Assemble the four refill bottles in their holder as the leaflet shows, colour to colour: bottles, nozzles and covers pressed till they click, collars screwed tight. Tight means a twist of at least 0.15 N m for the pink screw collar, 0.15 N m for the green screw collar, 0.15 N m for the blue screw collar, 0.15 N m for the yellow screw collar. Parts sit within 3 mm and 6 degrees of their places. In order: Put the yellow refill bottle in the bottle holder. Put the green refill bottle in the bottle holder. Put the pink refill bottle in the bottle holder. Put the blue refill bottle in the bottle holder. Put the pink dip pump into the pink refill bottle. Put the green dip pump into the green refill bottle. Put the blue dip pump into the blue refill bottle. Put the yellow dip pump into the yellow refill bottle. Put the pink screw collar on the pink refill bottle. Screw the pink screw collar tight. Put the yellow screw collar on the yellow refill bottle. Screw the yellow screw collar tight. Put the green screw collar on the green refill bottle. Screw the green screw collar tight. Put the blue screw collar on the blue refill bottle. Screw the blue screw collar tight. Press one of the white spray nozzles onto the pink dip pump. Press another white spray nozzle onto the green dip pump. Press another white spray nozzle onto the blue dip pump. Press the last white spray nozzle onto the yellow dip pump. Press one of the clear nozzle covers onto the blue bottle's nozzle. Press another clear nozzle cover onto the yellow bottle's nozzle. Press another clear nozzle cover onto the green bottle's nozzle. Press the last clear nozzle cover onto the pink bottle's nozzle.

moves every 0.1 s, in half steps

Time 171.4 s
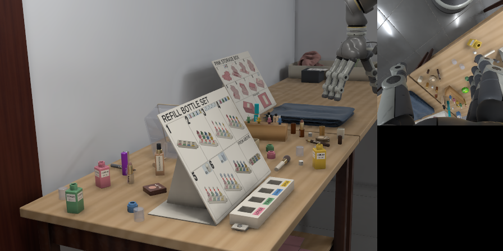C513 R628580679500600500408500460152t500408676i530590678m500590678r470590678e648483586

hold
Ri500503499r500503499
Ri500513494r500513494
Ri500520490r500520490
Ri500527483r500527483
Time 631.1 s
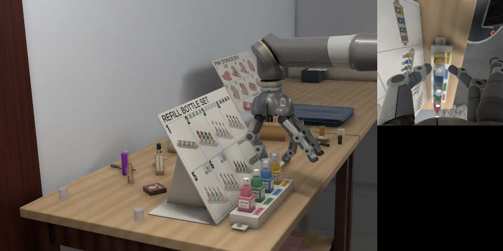C513 R552607603504600498588495454042t500467675i530618663m500531678r470618663e620534536

R500456503t500481500i500508493m500519500r500508493
R507452521501486502500t500475500i500505496m500525500r500505496
R516460544501470504500t500477500i500503497m500522500
R523468569502464506500r500501499
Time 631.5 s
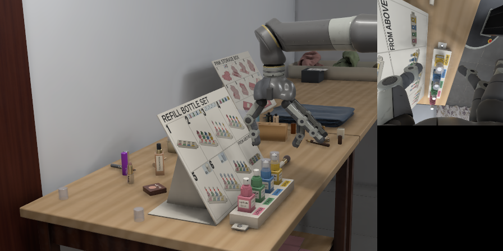C513 R554598610502600499595498467093t500442676i530624658m500558678r470625657e620524538

R526476588504462507500e479454528
R522480596502464506500t500496500i500501499r500500499e467452538
R519482598502466506500e461448547
R513486601501466507500r500503497e456448554
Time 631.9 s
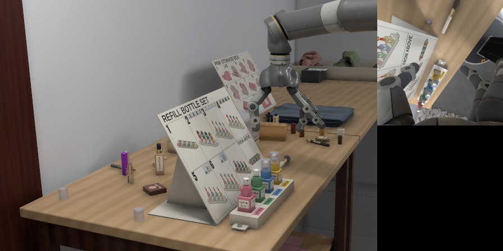C513 R559593632497600500600503495101t500437676i530624657m500561678r470620661e614512547

R509486599501466507500r500503497
R502488600501468507500r500503497
R496488602501468507500r500503497
R490488601501468507500r500506494
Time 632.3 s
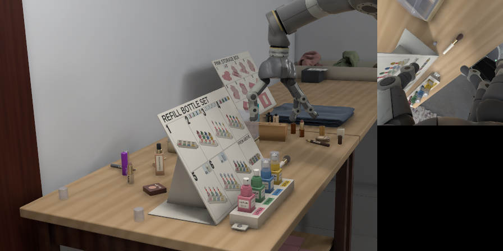C513 R559591654492600497597508521102t500436676i530624657m500561678r470618663e603500564

R485490601501468507500r500507494
R479492597499468506500
R474492597499468506500r500504497
R468492596498466507500r500503497
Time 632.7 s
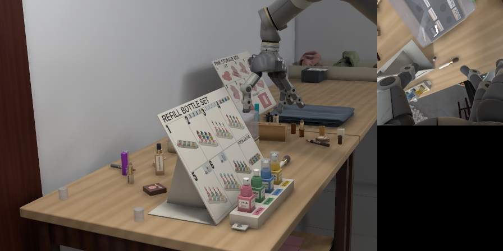C513 R554589676489599493588513546102t500436676i530624657m500561678r470623658e593492588

R464494595498466507500
R457494592498468507500e470504605
R452496589496468508500e471514607
R450500588495466507500
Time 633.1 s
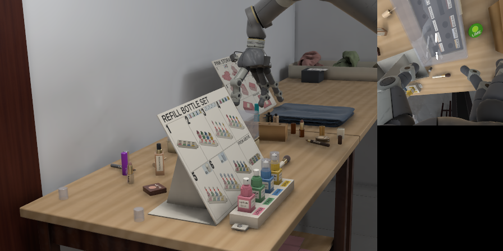C513 R544588696487598487572519567102t500436676i530624657m500561678r470625657e587492613

R446502586497464505500
R447504577495466507500
R450506565495468507500
R463508546497472505500
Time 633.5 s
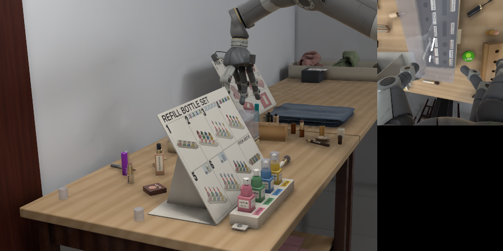C513 R533589713488597480551523583102t500436676i530624657m500561678r470625656e584498638

R478510523497478505500
R489508506497488503500
hold
R500502500
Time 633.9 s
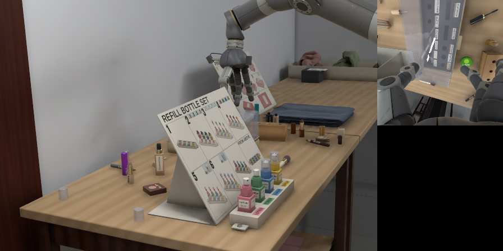C513 R531590714489597477544526586102t500436676i530624657m500561678r470625656e584502645

R500500500501500502500
hold
hold
R499514496
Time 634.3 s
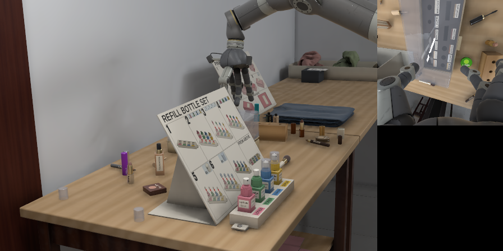C513 R531590714488597478544525586102t500436676i530624657m500561678r470625656e584501645

R496530493
R495540491
R495540491e486522493
R496532493
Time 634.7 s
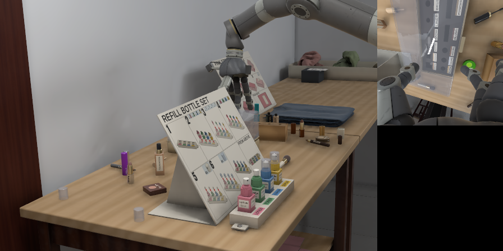C513 R530599713488597477544525586102t500436676i530624657m500561678r470625656e582505644

R496522493t500501500
R495502488503500497500
R493484482509500495500t500503500m500497500
R485466469518500490500t500507500i500498502m500489500r500497502
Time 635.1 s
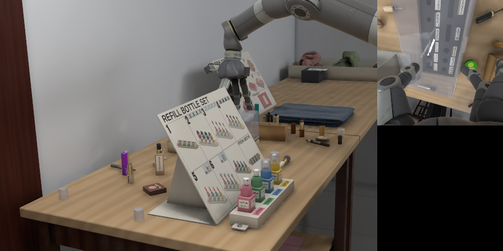C513 R529598710491598482545520587100t500438676i530624657m500561678r470625657e581505640

R477452459522500489500t500516500i500496504m500475499r500493506
R475448454521500491500t500525498i500493505m500459494r500493506
R474452449515500490500t500526497i500492506m500455492r500492506
R470460445508498494500t500514498i500492506m500470495r500492506
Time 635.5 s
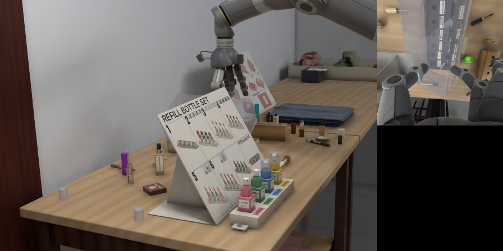C513 R524586701498600497546503589045t500462674i530617663m500531674r470616664e581501624

R467468439503498497500t500491501i500507495m500513503r500507494e503494456
R466474434502500499500t500482502m500529505e500500456
R468478436500500497500t500496501m500518504
R470478442502500499500t500494500m500513501
